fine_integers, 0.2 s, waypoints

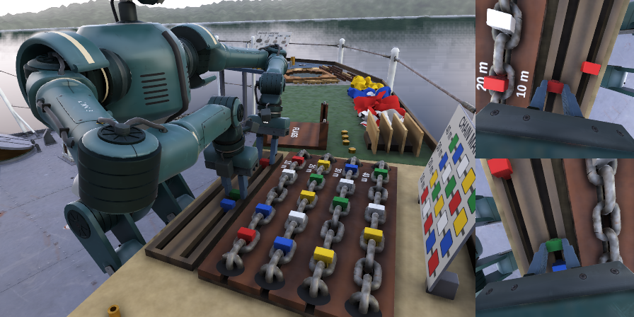R 299 -29 24, -1 21 -98, 100 0 -1, 29. L 300 169 24, 0 -21 -98, -100 1 0, 29. Base. Camera 584 -607 399, -39 82 -41, 91 42 -3
29868,-2880,2377,-21119,-21026,-2087,2864,29967,16935,2420,21038,-21159,2232,2863,0,0,0

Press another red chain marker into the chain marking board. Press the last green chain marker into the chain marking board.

29843,-2885,2847,-21103,-20943,-2174,1562,29968,16934,2921,20939,-21198,2182,1562,2,1,0
